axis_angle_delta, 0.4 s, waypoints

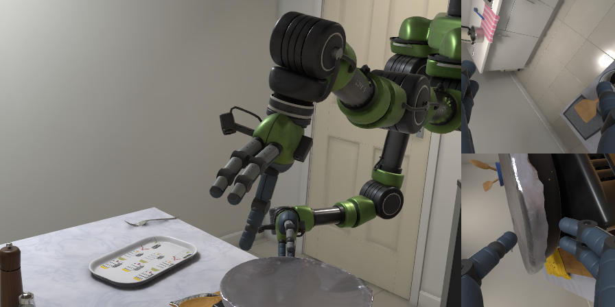R 424 218 142, -3 95 -31, 1 -31 -95, 46, tips 0 -32 146, 12 31 147, -12 31 147. L 536 896 498, 39 60 -70, -17 -70 -70, 126, tips 0 75 145, 12 -74 147, -12 -74 147. Camera 521 1624 776, 4 -96 -26, -100 -5 4

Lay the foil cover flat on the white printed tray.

right position: -0.3 2.3 0.1; rotation: 0.97 -0.23 -0.01 0.6; thumb: 0.0 0.0 0.0; index: 0.0 0.0 0.0; middle: 0.0 0.0 0.0
left position: 0.0 0.0 0.0
